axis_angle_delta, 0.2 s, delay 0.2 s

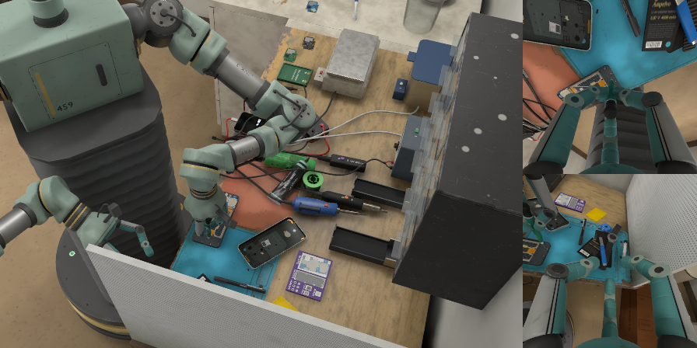R 411 -30 141, 71 50 -50, 49 -86 -15, 36, tips 0 -26 146, 23 13 147, -22 12 146. L 374 150 100, 0 0 -100, 69 -73 0, 6, tips 0 14 146, 9 -5 147, -8 -3 146. Base. Camera 1015 -79 1259, -50 29 -82, 48 87 1

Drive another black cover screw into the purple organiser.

right position: 0.0 0.0 0.0; gripper: 3.6; thumb: 0.0 0.1 0.0; index: -0.1 0.0 -0.1; middle: 0.0 0.0 0.0
left position: 0.4 -0.1 0.0; rotation: 0.00 0.00 -1.00 54.1; gripper: 3.5; thumb: 0.0 -3.3 -2.4; index: -3.1 2.3 -3.0; middle: 2.9 2.3 -2.9
base: 0.0 0.0 0.0
